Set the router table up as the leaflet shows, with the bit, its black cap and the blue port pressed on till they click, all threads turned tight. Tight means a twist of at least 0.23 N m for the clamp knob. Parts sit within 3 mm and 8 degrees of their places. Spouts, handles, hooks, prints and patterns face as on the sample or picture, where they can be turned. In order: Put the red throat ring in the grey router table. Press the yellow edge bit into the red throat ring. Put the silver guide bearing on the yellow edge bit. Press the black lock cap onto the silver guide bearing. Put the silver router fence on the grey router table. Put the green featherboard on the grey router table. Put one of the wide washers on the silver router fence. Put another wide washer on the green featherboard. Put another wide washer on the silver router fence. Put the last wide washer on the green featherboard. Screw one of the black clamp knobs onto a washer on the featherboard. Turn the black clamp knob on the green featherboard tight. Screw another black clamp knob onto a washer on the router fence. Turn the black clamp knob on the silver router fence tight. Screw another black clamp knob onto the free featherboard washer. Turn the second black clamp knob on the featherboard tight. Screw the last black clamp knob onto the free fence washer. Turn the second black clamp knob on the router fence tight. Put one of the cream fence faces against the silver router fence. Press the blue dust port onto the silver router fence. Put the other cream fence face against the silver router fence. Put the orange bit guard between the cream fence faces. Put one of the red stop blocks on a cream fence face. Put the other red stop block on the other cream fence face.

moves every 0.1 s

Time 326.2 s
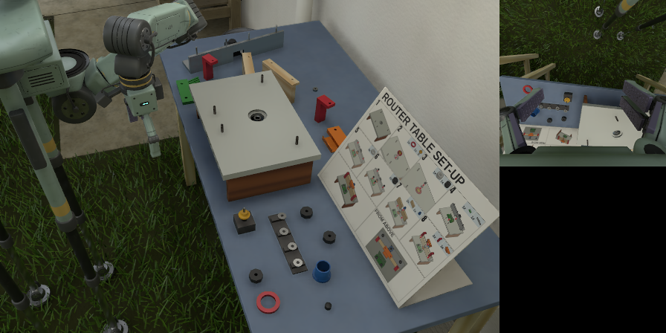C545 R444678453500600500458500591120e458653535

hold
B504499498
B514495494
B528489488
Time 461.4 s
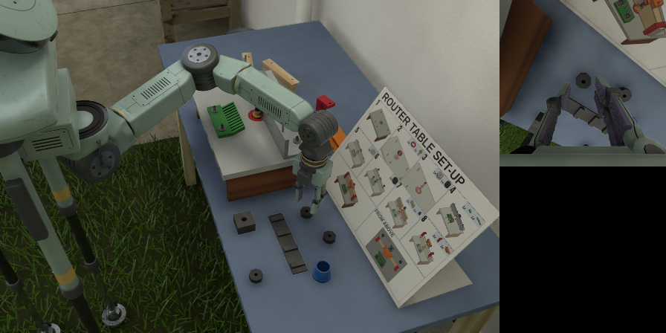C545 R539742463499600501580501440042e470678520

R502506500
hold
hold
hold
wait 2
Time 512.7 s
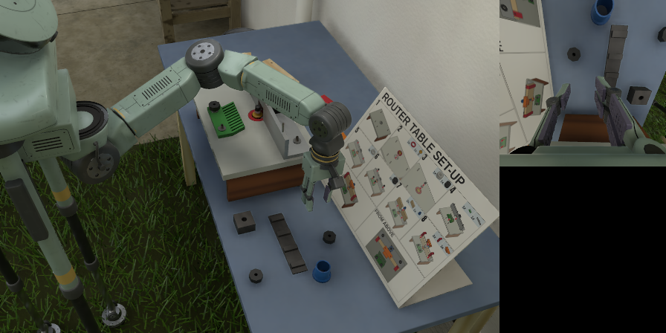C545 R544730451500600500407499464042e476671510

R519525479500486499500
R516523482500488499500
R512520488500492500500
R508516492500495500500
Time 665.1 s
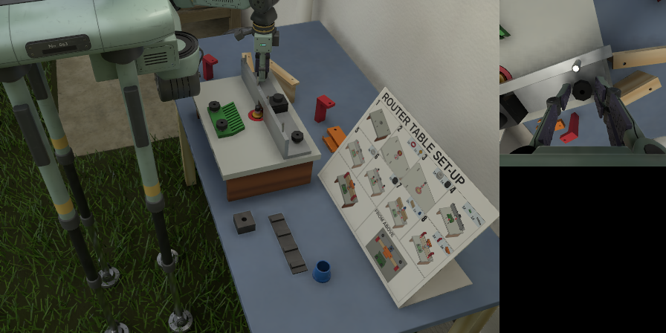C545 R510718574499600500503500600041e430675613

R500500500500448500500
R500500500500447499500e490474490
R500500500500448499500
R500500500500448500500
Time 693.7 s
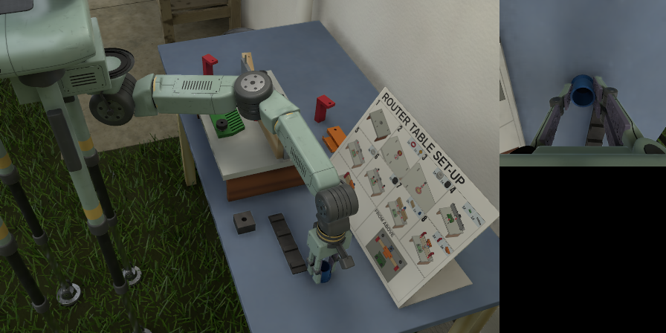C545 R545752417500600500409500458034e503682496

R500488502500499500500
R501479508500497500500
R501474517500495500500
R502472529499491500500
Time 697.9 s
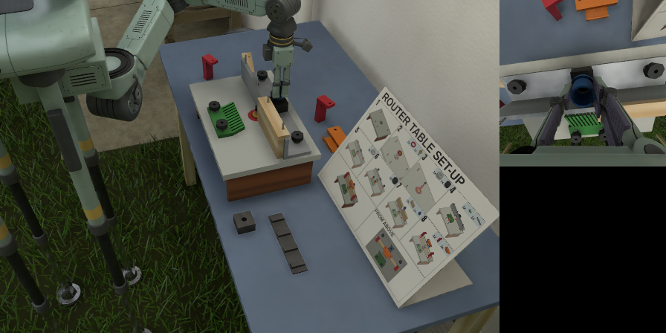C545 R521706538500600500518500402034e443657583

R500505500
R500505500
R500505500
R500506500
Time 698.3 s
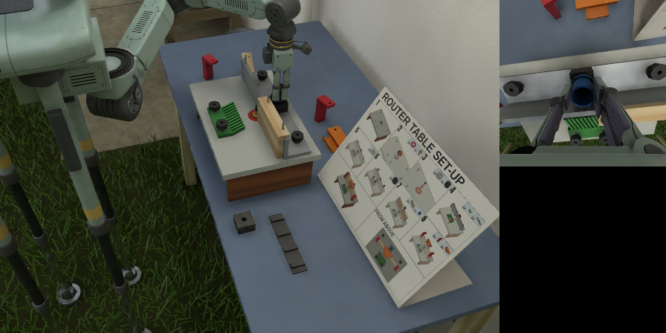C545 R521708538500600500518500402034e443658583

R500506501
R500506500
R500504500
R500503500
R500500500
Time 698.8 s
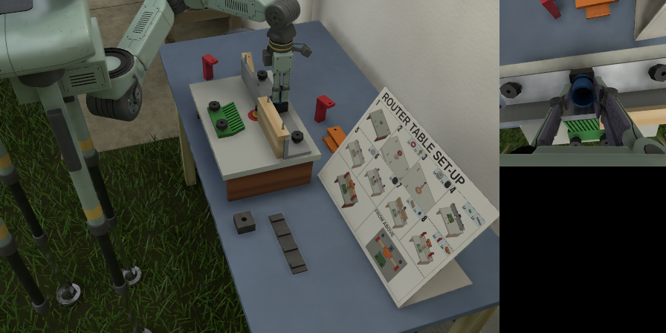C545 R521710538500600500518500402034e443658584

hold
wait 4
R500502500
R500504500
R500507500
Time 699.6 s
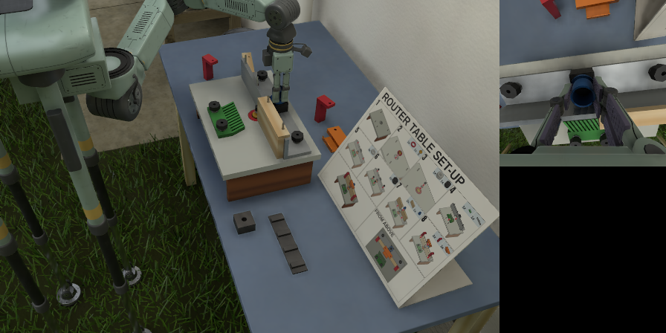C545 R521710538500600500518500402034e443658584

R500509500
R500511500
hold
R500512501499501501500
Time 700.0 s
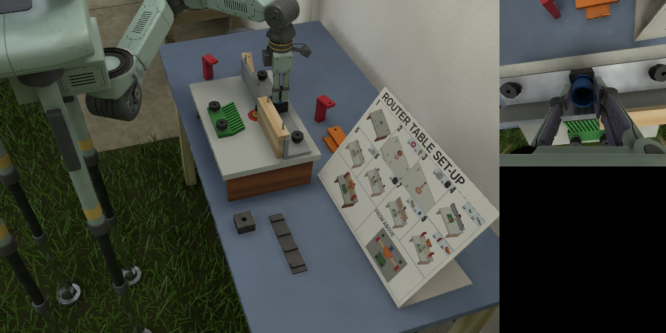C545 R521710538501600500518500402034e443659584

hold
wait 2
R500513500
R500516500
R500518500
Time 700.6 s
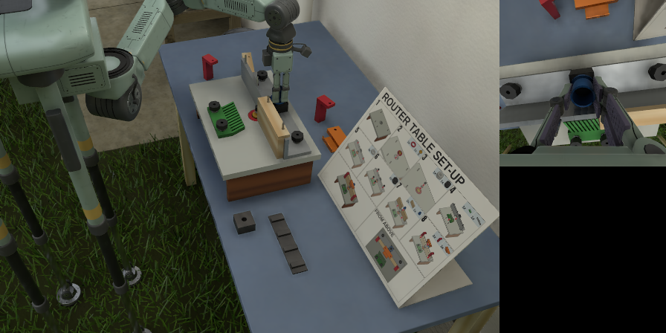C545 R521710538501600500517500401034e443659584

R500518501
R500518501
R500518501
R500519501
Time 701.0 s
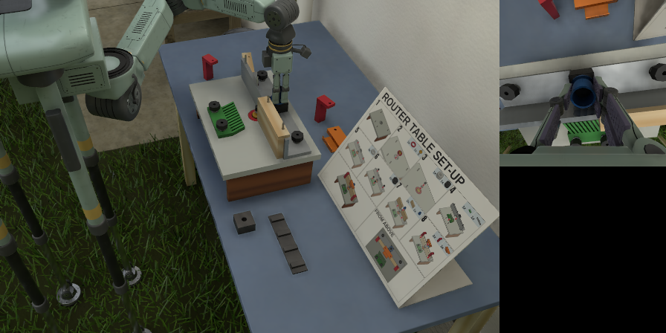C545 R521711538501600499517499401035e443659584

hold
R500519501
hold
R500520501
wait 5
R501505501
R501506501
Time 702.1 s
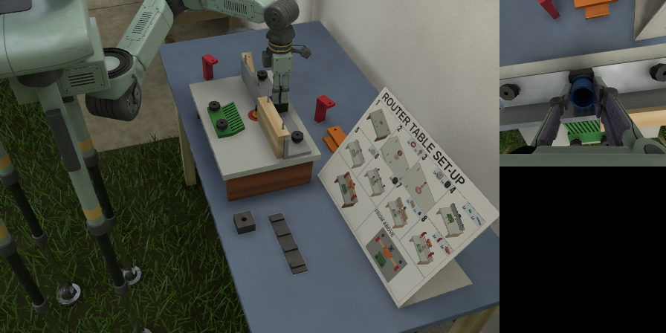C545 R521711538501600500517499401034e443659584

R500504500
R500501500
hold
hold
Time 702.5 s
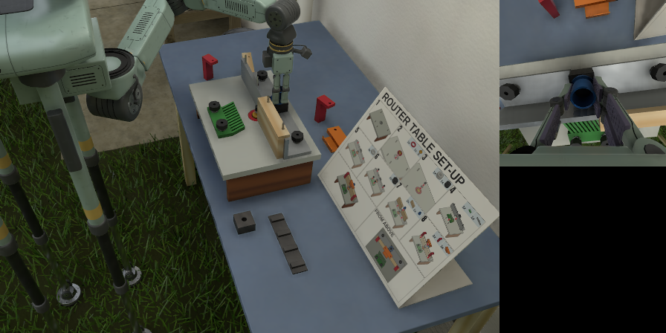C545 R521711538500600499517499401034e443659584

R500499501
hold
hold
R500500500
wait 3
R500500500500500500511
hold
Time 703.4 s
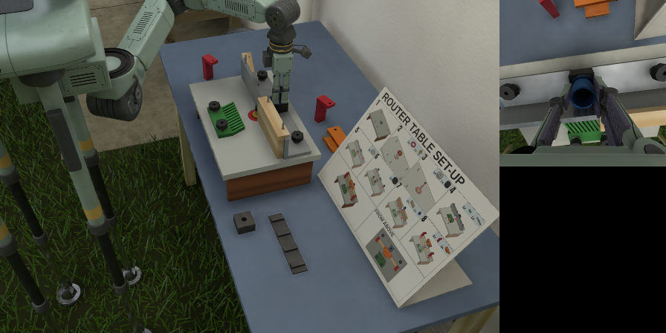C545 R521711538500600499517499401037e443659584

hold
hold
hold
hold
R500494500
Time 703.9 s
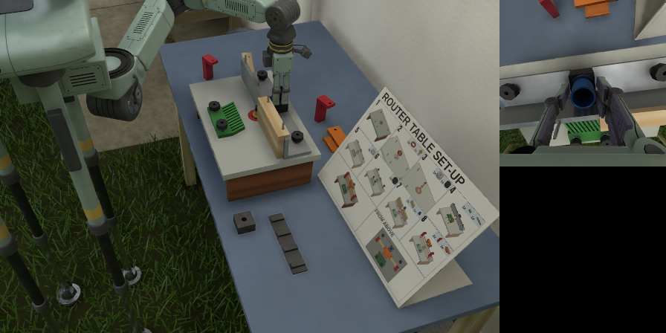C545 R521711538500600499517499401045e443659584

R500486501
R500476501
R501470504500501500503
R502474514500508500500
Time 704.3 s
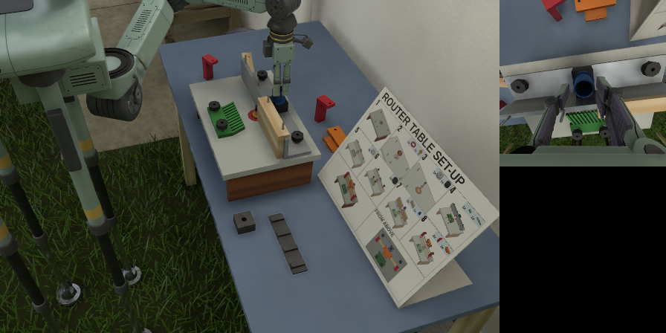C545 R521702538500600499516499401046e443655582

R504482527501514500500
R504493534501518500500
R503501534500519500500
R502506533500519500500
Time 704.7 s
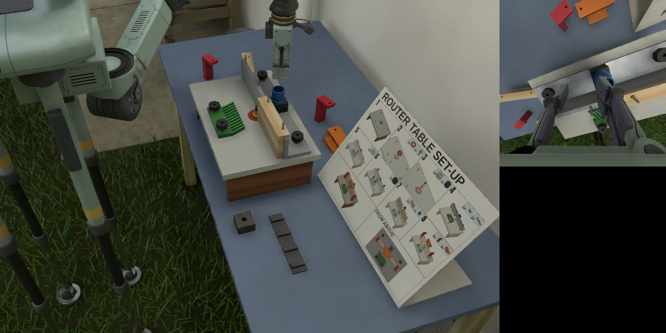C545 R522697551500600499492499400048e441658584

R501507534501519500500
R499508534501519500500
R497509533500519500500
R496510532500519500500
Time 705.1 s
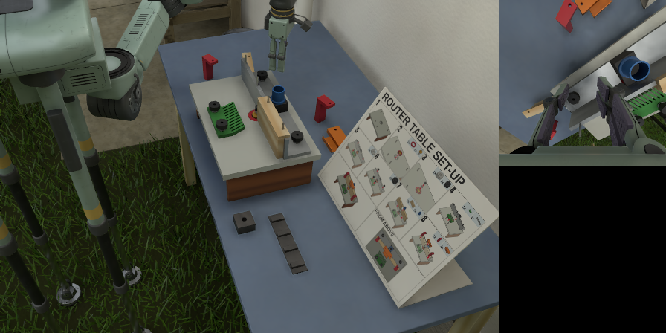C545 R522701565500600499465500406048e438663587

R495510532501519500500e487499503
R494509531501519500500e484498503
R492509532501519500500e487503504
R490510532500519500500
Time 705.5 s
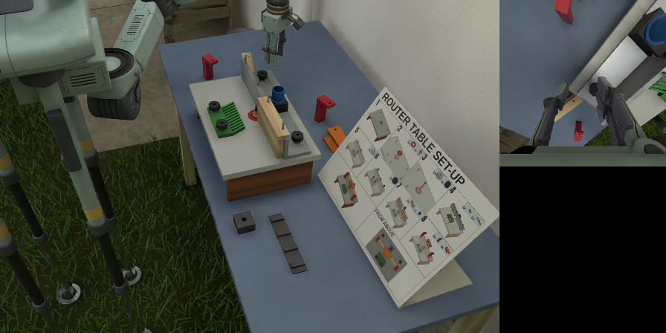C545 R519705579500600500440500420048e432665589

R489511531500519500500
R488511530500519500500e484501503
R487512530500519500500e483497502
R485514530501519500500
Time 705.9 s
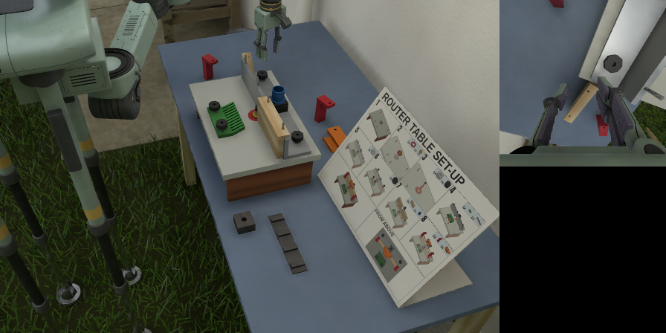C545 R514710592500600500420500440048e426666591

R485516528501519500500
R484519528500519500500
R482520528500519500500
R482520525500517500500
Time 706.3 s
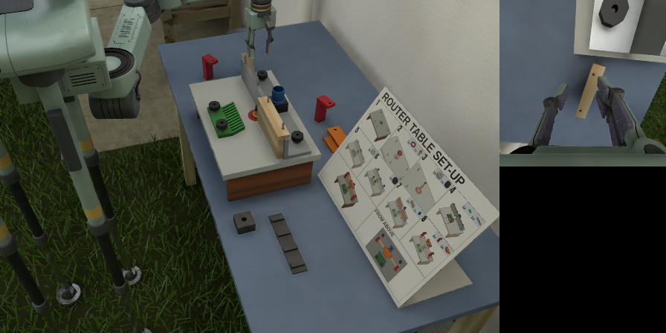C545 R507717604500600500406500465048e419672593

R484518521500515500500
R485517518501513500500
R487516515501510500500
R490515511500507500500
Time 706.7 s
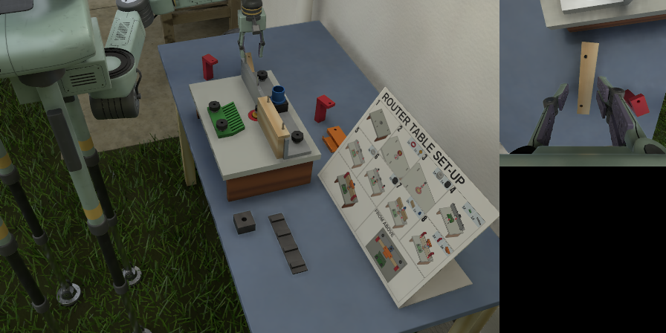C545 R501725612500600500401500483048e413677594

R494513507500505500500
R497509504500503500500
R498506501
R499503500
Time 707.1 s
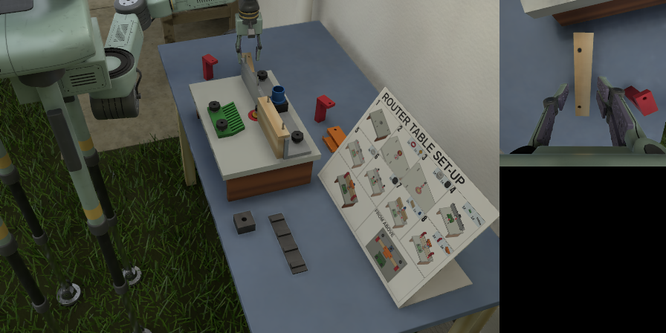C545 R499729614500600500401500488048e411679594

hold
hold
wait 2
R501504499500501500500
R501509499
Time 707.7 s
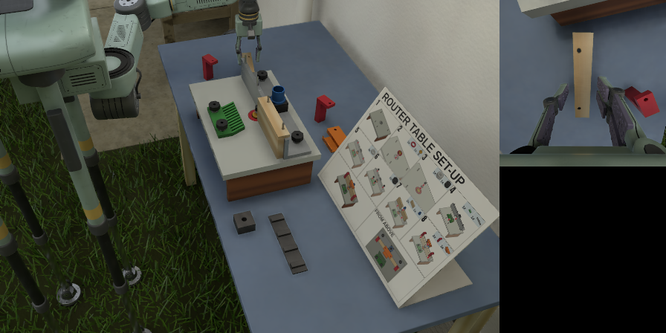C545 R499730614500600500401500489048e411680594

R501515499
R501517499
R501517499
R500516499
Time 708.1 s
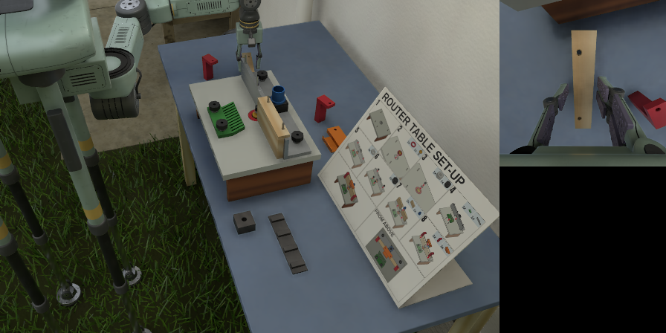C545 R499736614500600500401500489048e411683595

R500512500
R500508500
R500505500
R500504500
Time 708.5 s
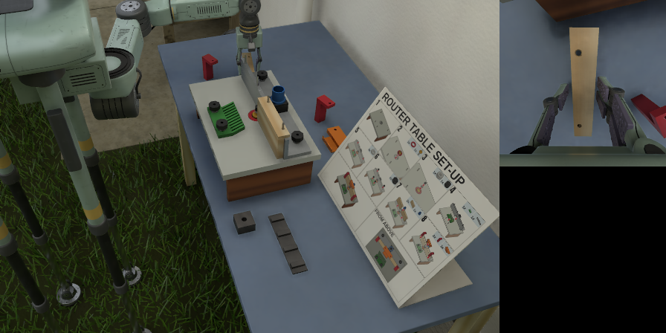C545 R499741614500600500401500489048e411685595

hold
hold
R500499500501501500476
hold
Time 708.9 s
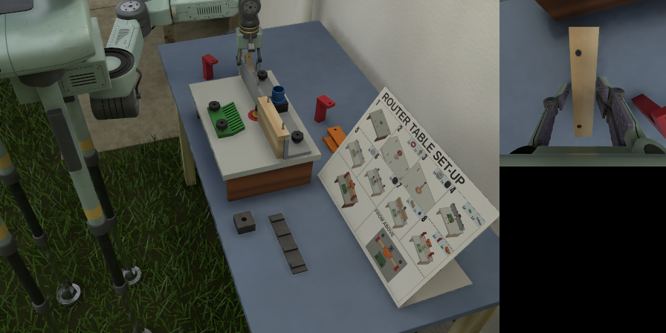C545 R499741614500600501401500490046e411685595

R500500500500500500500
hold
hold
hold
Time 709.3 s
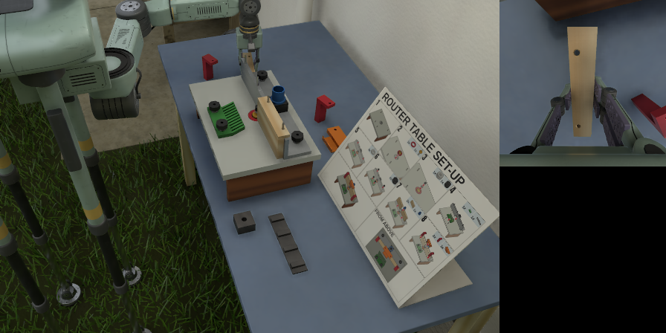C545 R499741614500600500401500489032e411685595

hold
hold
R500500500500500500490
hold
hold
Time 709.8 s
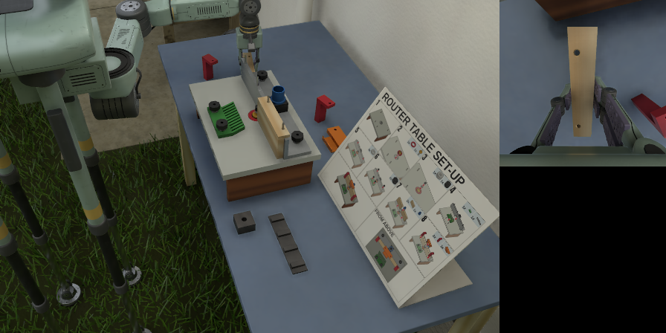C545 R499741614500600500401500489032e411685595

hold
hold
R500494500
R500487500
R500476500
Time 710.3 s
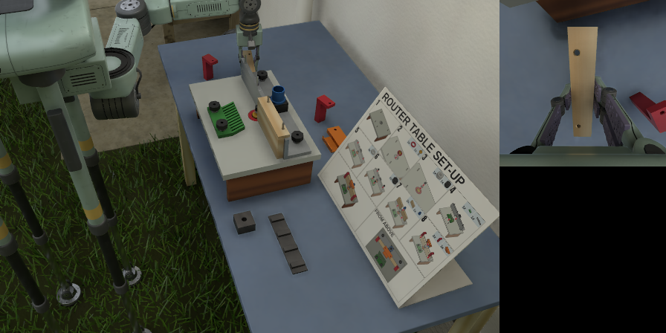C545 R499739614500600500401500489032e411684595

R499466500
R492458498
R482455496
R469458493500499500500e472473493
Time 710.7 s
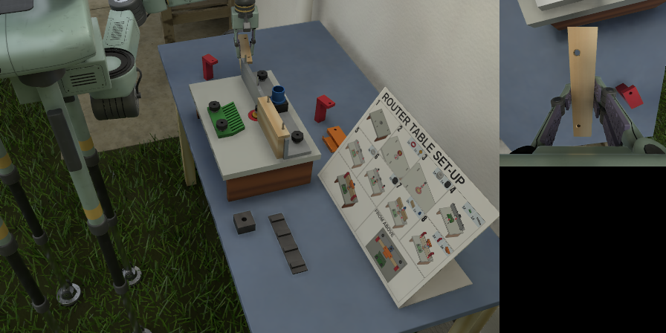C545 R494720612500600501401501489032e408675594

R460464490500498500500e462470489
R456470486e458476487
R454472482499498501500e458483486
R459474475499497501500e461487485
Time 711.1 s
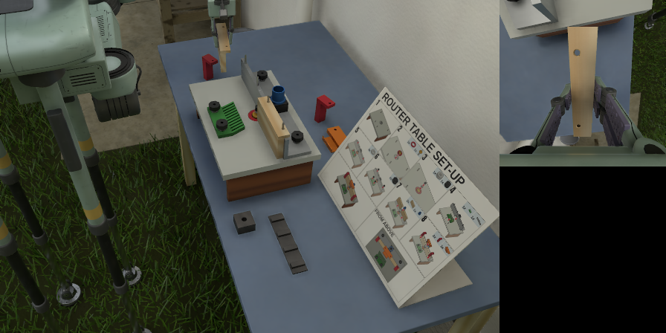C545 R478708607501600501401501487032e391666588

R466476468499496501500e467487485
R484477460499496501500e482484488
R504479455499495500500
R522483454499496500500
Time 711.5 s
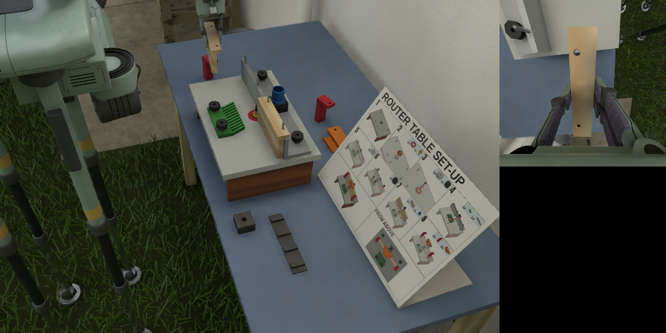C545 R472698589500600501402501480031e383659583

R532486457499496500500e532488506
R537489459499496500500e540492508
R538492461499496500500e542494507
R533496464500497500500e537493504
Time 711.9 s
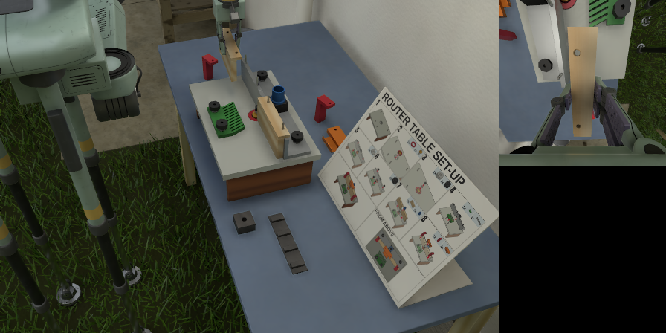C545 R487694572500600500403500474031e398654586

R527499466500497500500
R519503469500497499500e525500503
R512506473e520510506
R506509482499499500500e513511505
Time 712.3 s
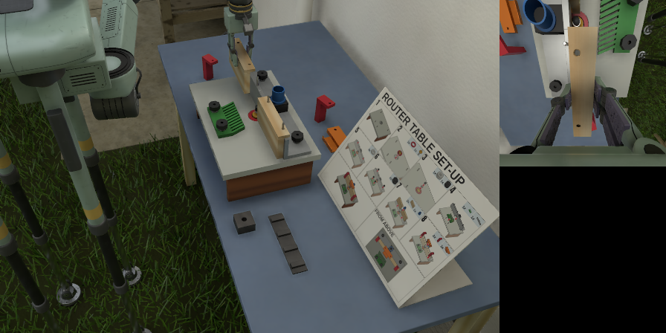C545 R494695559500600501404500471031e410654587

R502511490499499500500e505507503
R500509496
R500505499
R500502500
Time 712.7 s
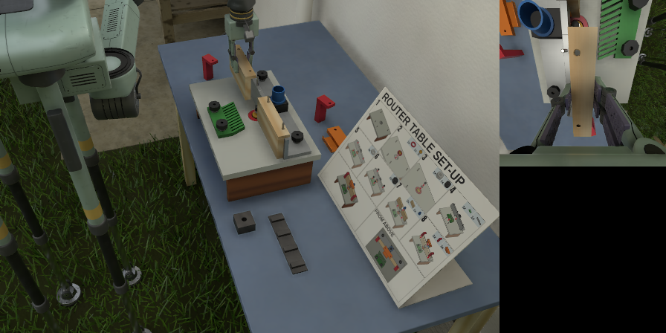C545 R494699558500600500404500470031e411656588

hold
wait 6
R505500501501499500500
R511501502
R513503503
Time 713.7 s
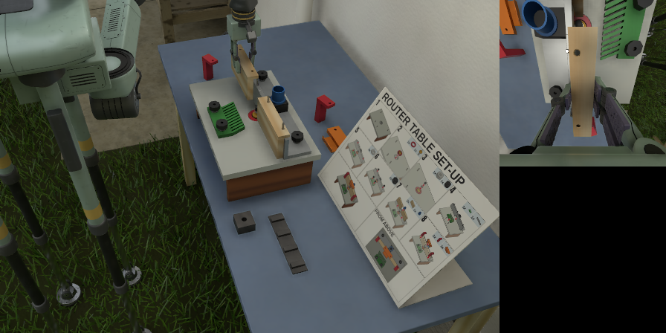C545 R497699558500600501405500470031e413656588

R510504502500500499500
R506503502
R502502501
hold
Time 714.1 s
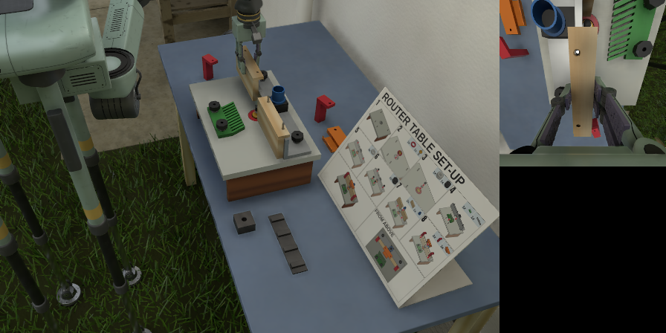C545 R500701559501600501405501470031e415657588

hold
hold
R500500499
R500502499
R500504500
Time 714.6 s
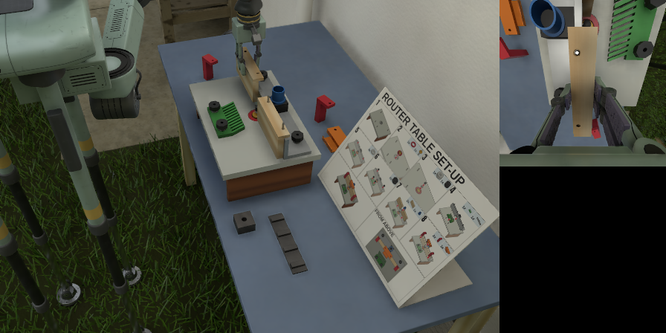C545 R500702559501600501405501470031e415657588

R500505500
R500505500
R500505500
R500505500
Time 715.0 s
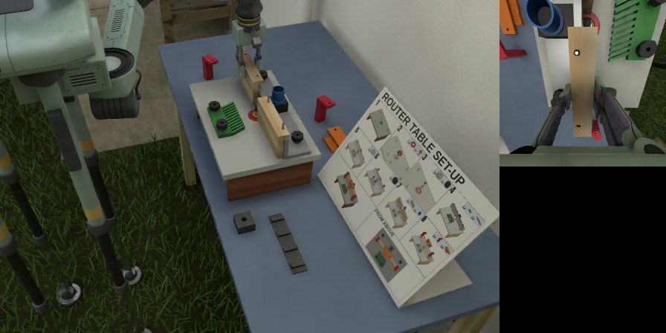C545 R500704559501600501405501470031e415658589

R500505500
R500504500
R500505500
R500505500
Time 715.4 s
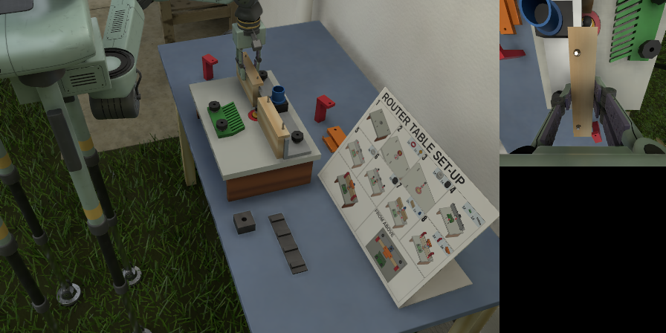C545 R500706559501600501405501470031e415659589

R500504500
R500504500
R500505500
R500505500
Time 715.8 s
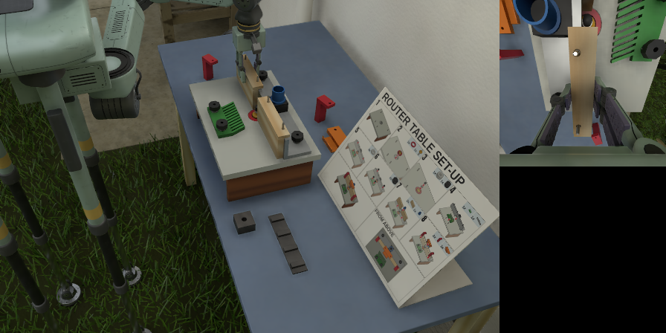C545 R500709559501600501405501470031e415660590

R500504500
R500503500
R500502500
R500501500
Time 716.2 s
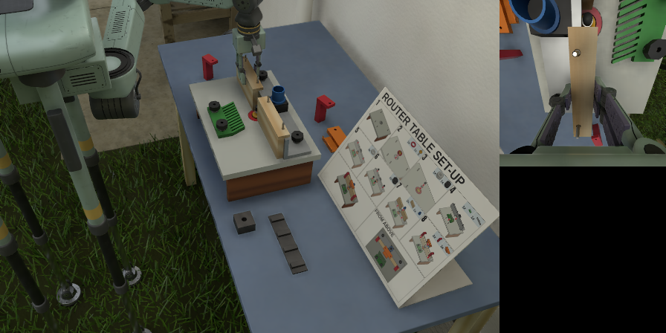C545 R500710559501600501405501470031e415661590

hold
hold
R500501500501500499510
hold
hold
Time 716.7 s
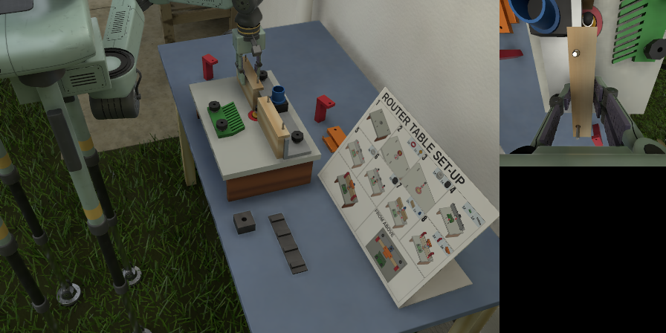C545 R500710559502600501405502470038e415661590

R500500500500500500500
hold
hold
R500495500
R500488500
